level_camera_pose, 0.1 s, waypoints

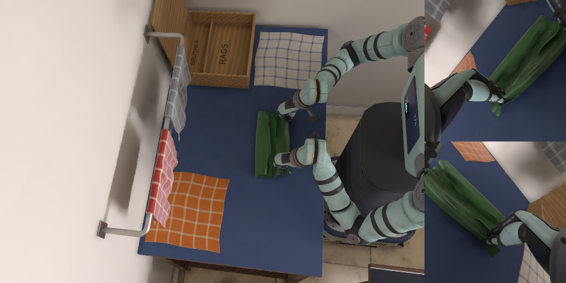R 154 1311 624, 11 99 -2, -99 11 12, 0, tips 14 33 106, 19 43 106, 5 40 107. L 131 1310 444, 11 99 -1, 99 -11 -13, 0, tips 13 -33 106, 22 -40 105, 3 -40 105. Base. Camera 1364, -8 92 38, 100 9 0
R538828406511599498401511512000t500500500i500500500m500500500 L533828361511599499599489487000t500500500i500500500m500500500 B500500500

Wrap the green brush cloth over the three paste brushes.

R538827406511599498401511512000t500519493i498489496m499493497 L532826361511599499599489487000t502477493i495509496m501504497
